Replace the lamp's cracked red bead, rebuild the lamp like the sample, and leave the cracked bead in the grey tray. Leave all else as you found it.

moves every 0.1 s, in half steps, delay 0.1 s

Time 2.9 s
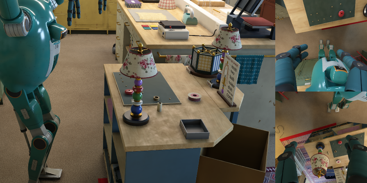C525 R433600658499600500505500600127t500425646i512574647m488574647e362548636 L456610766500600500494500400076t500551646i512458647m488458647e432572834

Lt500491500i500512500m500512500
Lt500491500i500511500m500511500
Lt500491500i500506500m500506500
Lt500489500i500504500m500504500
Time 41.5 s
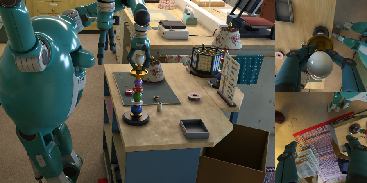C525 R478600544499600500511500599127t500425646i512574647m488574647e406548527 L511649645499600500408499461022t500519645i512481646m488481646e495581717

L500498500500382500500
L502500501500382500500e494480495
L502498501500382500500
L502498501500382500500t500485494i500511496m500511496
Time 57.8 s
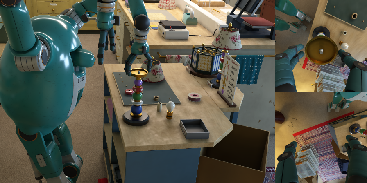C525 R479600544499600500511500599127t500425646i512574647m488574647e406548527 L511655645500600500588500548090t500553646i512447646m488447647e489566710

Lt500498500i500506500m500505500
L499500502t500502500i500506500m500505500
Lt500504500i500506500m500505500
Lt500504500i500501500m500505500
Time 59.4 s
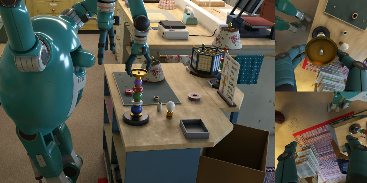C525 R479600544500600500511500599127t500425646i512574647m488574647e406548527 L511656645500600500588500548077t500549646i512455647m488455646e489566710

L500480500
L500470500
L501462503
L507462514
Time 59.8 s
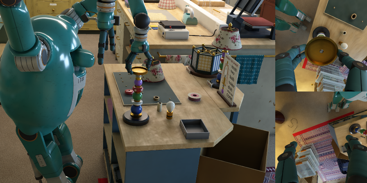C525 R479600544500600500511500599127t500425646i512574647m488574647e406548527 L511652645500600500588500548077t500549645i512455647m488455646e488565711

L511472532
L521494563
L531518590e481520564
L537540604e480526566
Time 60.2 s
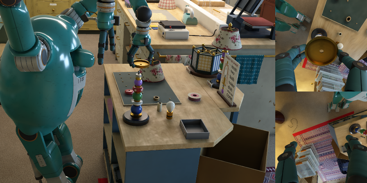C525 R478600544500600500511500599127t500425646i512574647m488574647e406548527 L514646652500600499588500548077t500549645i512455646m488455646e485565718

L537554604
L535568598
L533580595
L532586592
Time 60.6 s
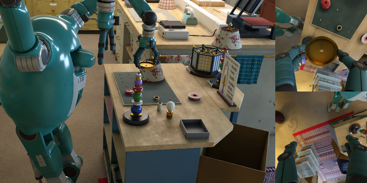C525 R478599544500600500511500599127t500425646i512574647m488574647e406548527 L522658674500600499588500548077t500549645i512455646m488455646e481572732

L531586590
L532586588
L532584588e503538517
L533584589
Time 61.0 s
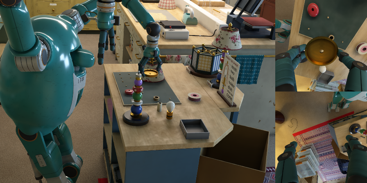C525 R479600544500600500511500599127t500425646i512574647m488574647e406548527 L530679696500600499588501548077t500549645i512455646m488455646e481585740

L533584589
L531588590503500499500
L530584587
L525576574
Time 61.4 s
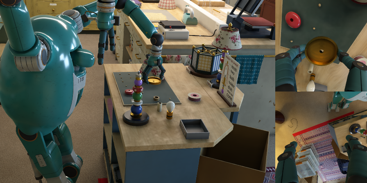C525 R479600544500600500511500599127t500425646i512574647m488574647e406548527 L536695713500600500588500548077t500549645i512455646m488455646e483593742

L521568559
L511554532
L504542511
L502524501
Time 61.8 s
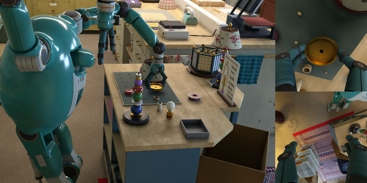C525 R479600544500600500511500599127t500425646i512574647m488574647e406548527 L541711726500600500588500548077t500549645i512455646m488455646e485604742

hold
hold
hold
hold
L498502499
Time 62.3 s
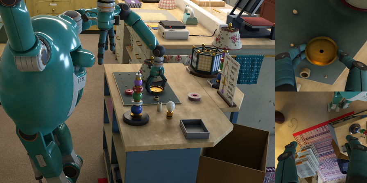C525 R479600544500600500511500599127t500425646i512574647m488574647e406548527 L541714726501600500588500548077t500549645i512455646m488455646e486606741

L497506501
L497508501
L498508499
L500500500
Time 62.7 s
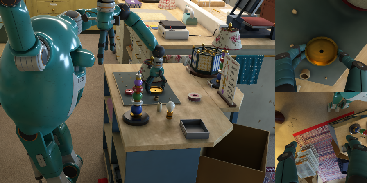C525 R478599544500600500511500599127t500425646i512574647m488574647e406548527 L541715726501600500588500548077t500550645i512455646m488456646e486607741

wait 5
Lt500486500i500511500m500510500
Lt500494500i500505500m500505500
Lt500501500i500499500m500499500
Lt500502500i500498500m500498500
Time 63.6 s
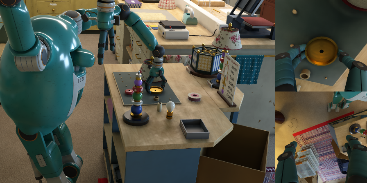C525 R479600544500600500511500599127t500425646i512574647m488574647e406548527 L541715726500600500588500548078t500550645i512455647m488455646e486607741

L499500497t500503500i500497500m500497500
Lt500503500i500496500m500496500
L500500500t500504500i500494500m500494500
Lt500501500
